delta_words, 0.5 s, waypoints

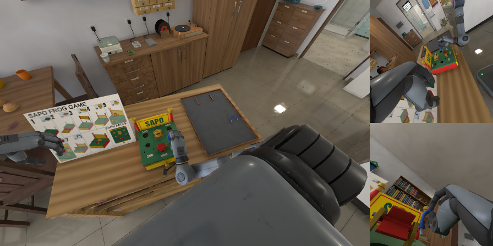R -71 590 365, -33 23 92, 7 -96 27, 0, tips 16 38 107, 25 54 110, 6 45 64, -14 43 57. L -468 440 176, 1 100 -1, -73 0 -68, 35, tips 17 -21 123, 26 -72 125, 6 -73 124, -15 -73 121. Base. Head -33 54. Camera 1597, 0 81 59, 100 0 0

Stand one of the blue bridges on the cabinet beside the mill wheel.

R down 4 tipnear 1 tipleft 1t504511495i499489493m500500501r500500500 L right 1t500500500i500500500m500500500r500500500 B500500500 E500500
